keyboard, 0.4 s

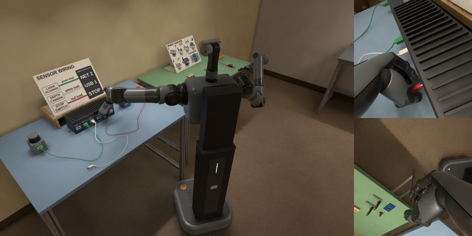R 515 871 1779, -83 27 50, 17 96 -24, 26, tips 17 25 124, 25 68 125, 6 68 125, -13 41 66. L -528 1042 1424, -5 93 38, 62 -27 74, 26, tips 17 -25 124, 25 -68 125, 6 -68 124, -13 -40 67. Base. Camera 1091, 0 60 80, 100 0 0

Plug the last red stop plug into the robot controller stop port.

R> x1 L> f1 x7 thumb 0 -4 0 index 0 4 0 middle 0 4 0
